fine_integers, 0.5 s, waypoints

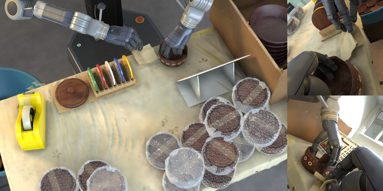R 451 -75 54, 38 47 -80, 57 56 60, 0, tips 17 35 125, 24 45 124, 6 45 124, -10 43 55, -22 42 50. L 511 36 25, 0 0 -100, -27 96 0, 42, tips 17 -23 124, 22 -88 126, 5 -72 125, -10 -37 59, -21 -37 55. Camera 1364 -508 1408, -46 22 -86, 46 89 -2
45145,-7532,5431,10525,26040,9025,0,1659,3506,12464,2401,4539,12407,575,4509,12448,-1013,4346,5536,-2189,4209,5021,51066,3649,2515,-4276,31090,-23,4196,1678,-2315,12397,2205,-8802,12588,482,-7222,12492,-1015,-3734,5864,-2141,-3739,5451

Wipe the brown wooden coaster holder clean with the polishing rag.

45155,-7537,5422,10527,26037,9023,0,1683,5111,11930,2151,3985,12188,519,3967,12138,-1023,4357,5500,-2163,4180,5033,51036,3638,2254,-4240,31119,-6,2181,1431,-3245,12411,2116,-7404,12488,382,-6522,12592,-1017,-3733,5952,-2080,-3750,5433
